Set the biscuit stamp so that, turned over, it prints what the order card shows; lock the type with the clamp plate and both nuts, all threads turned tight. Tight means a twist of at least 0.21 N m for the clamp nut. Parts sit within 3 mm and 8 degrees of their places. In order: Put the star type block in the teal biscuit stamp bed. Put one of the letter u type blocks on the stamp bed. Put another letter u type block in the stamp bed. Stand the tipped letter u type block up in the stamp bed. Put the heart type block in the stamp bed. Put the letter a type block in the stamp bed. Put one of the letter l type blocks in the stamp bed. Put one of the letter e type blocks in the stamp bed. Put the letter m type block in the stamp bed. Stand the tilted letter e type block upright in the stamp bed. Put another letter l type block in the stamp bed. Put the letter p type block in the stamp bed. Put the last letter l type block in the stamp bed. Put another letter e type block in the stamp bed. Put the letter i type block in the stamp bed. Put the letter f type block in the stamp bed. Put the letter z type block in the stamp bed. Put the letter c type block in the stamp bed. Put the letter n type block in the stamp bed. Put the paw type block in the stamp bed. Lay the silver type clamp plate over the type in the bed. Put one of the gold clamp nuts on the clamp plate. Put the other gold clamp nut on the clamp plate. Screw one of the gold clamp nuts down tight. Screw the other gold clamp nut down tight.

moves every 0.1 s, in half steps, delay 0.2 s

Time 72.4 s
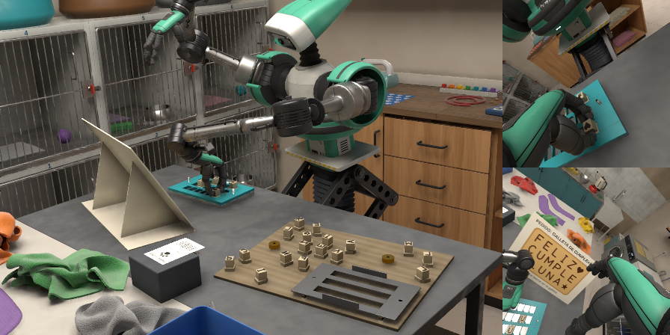C519 R433566699499600500418499443096t515488623i521606624m504606625r487607622l472604602e442568780 L462661673505600503439505421023t514472624i524435626m506433625r490458556l478458551e520600635

L528438472500482500500i500496499l500501503e546464463
L550450446500466500500r500501507l501502506e582472440
L573474423498454500500e615482427
L592492402498440500500r500501505l500500503e649496422
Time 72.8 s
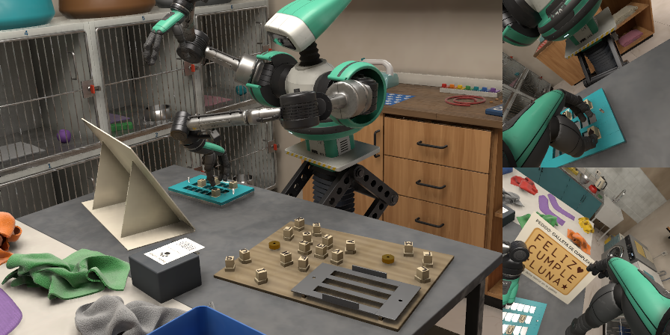C519 R433565699499600500418499443096t515488623i521606624m504606625r487607622l472604602e442568780 L467651667504600503449504414030t515476624i524430625m506431625r490459561l478460555e529593628

L602492389500432502500r500500502l500500502e671498435
L609494385500428500500e685502457
L609494385498428500500e685506481
L609498385498428500500l501500501e674514503
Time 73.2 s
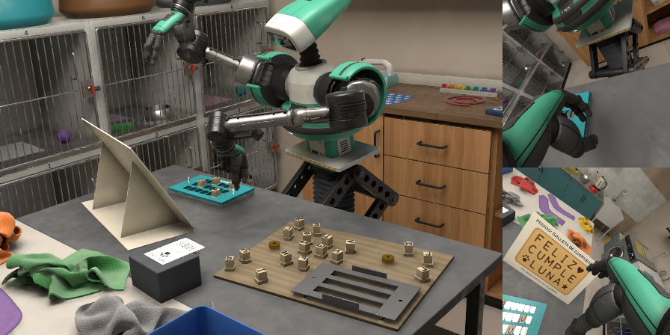C519 R433566699500600500418499443096t515488623i521606624m504606625r487607622l472604602e442568780 L484650649501600503486504401031t515476624i524430625m506430625r490460566l478461559e552593616

L609502385498428500500
L608504383500428498500
L608504383500428498500
L608504383498428499500
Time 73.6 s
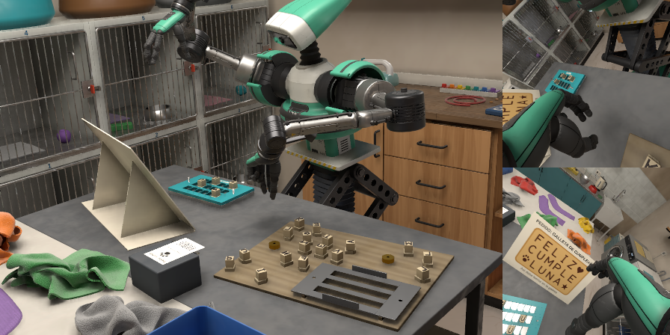C519 R433566699499600500418499443096t515488623i521606624m504606625r487607622l472604602e442568781 L508649623499600502542502409031t515476624i524430625m506430625r490460566l479461560e595597618

L607504386498428499500e597526558
L607508386498428499500e578526554
L605510386498430499500e563524552
L599512394498434499500e548518541
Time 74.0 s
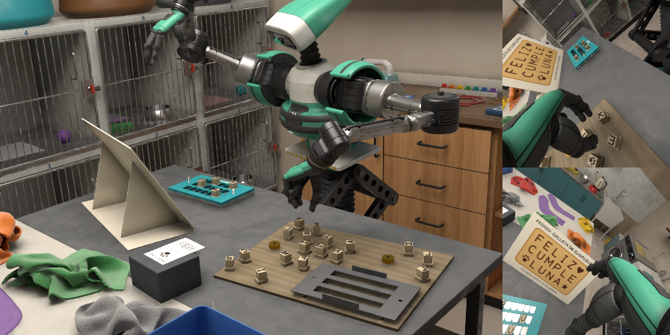C519 R433566699499600500418499443096t515488623i521606624m504606625r487607622l472604602e442568780 L530651600499600501581501441031t515476624i524430625m506430625r490460566l479461560e616602628

L588514407500440498500e533512533
L568516429500454498500e520508522
L545514449498470499500
L522510474498486499500
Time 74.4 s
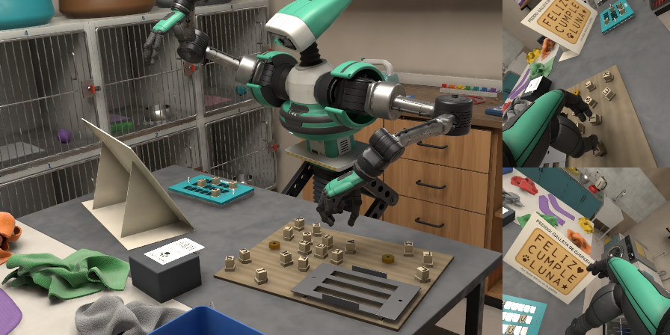C519 R433565699499600500418499443096t515488623i521606624m504606625r487607622l472604602e442568780 L548654581500600501598501479031t515476624i524430625m506430625r490460566l479461560e624605636

hold
hold
L498498500
hold
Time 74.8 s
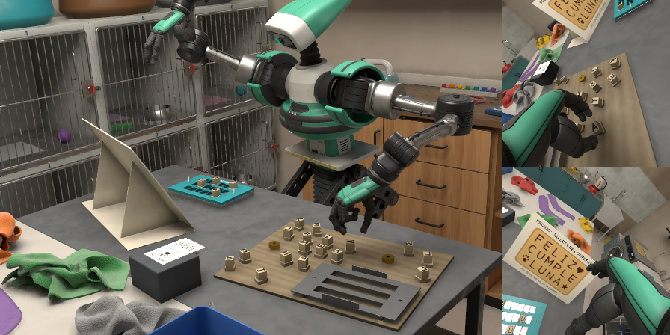C519 R433566699499600500418499443096t515488623i521606624m504606625r487607622l472604602e442568780 L551655577500600500599500485031t515476624i524430625m506430625r490460566l479461560e624605636

hold
L493524496500498500500
L486546493t500499500i500502500m500501500
L488550495t500496499i500501500m500502499
L495536497500500500500t500498500m500502500
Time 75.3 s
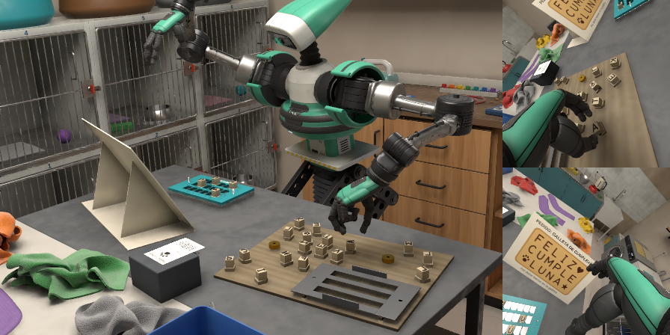C519 R433565699499600500418499443096t515488623i521606624m504606625r487607622l472604602e442568780 L550658577500600500599500486031t515476624i524430625m506430625r490460566l479461560e623605635

L500520500t500493500i500506500m500507500
Lt500491500i500511500m500510500
Lt500496499i499502500m500502499l500500499
Lt501490497i499504499m500504498r500500497l500500497
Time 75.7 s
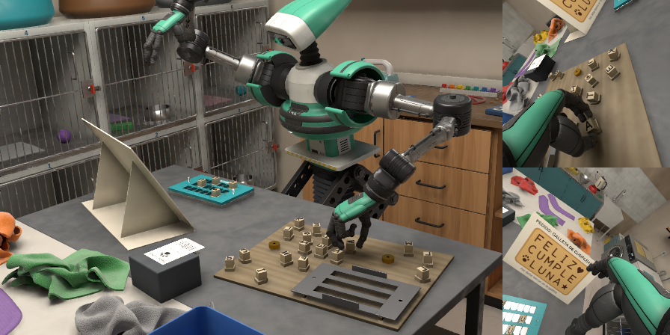C519 R433566699499600500418499443096t515488623i521606624m504606625r487607622l472604602e442568780 L549665576500600500599500486022t515471624i524434625m506435625r490460566l479461560e622605634

Lt502483495i499505498m499506497
L500496500t501485496i499507498r500500497
L500484500t501486496i499508498m499508497r500500497l501499498
L498466500m500509497l501499498
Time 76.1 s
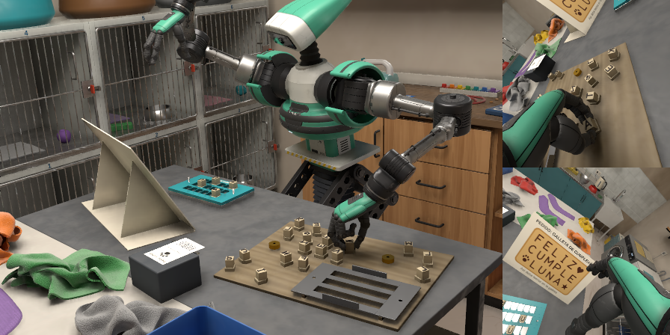C519 R433566699499600500418499443096t515488623i521606624m504606625r487607622l472604602e442568780 L549665576500600500599500486015t516467624i524436625m506437625r490460563l479461557e623605634

L481442505500496500500r500500497l501499498
L458428513500492500500m500508497r500500497l500500498
L422442526500486500500
L394468538500482498500r500499497l500500498
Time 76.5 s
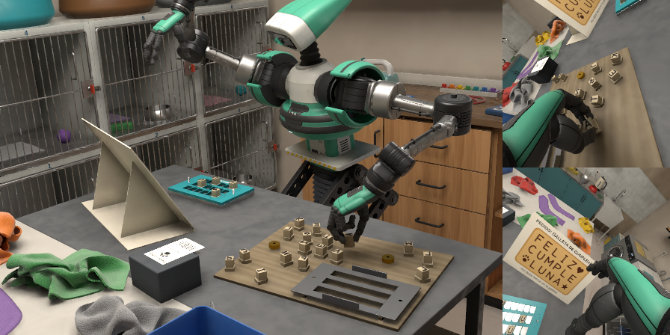C519 R433566699499600500418499443096t515488623i521606624m504606625r487607622l472604602e442568780 L547656577500600500599500488015t515467624i524437625m506438625r490460560l479460555e622604634

L370488550502478500500
L363492560500474500500
L363494570500472502500r499499499l500499499
L372496578500472502500
